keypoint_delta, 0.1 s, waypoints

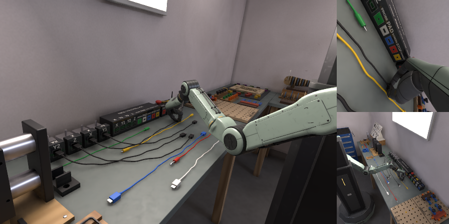R 86 405 1064, 33 86 38, -80 4 59, 2, tips 19 42 148, 21 73 151, 8 53 79, -14 50 71. Base. Camera 425, 3 33 94, 100 -9 0

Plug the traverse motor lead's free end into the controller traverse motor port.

R481459474496501503503501497t502510498i502487497m500501497r500501496 B500500500
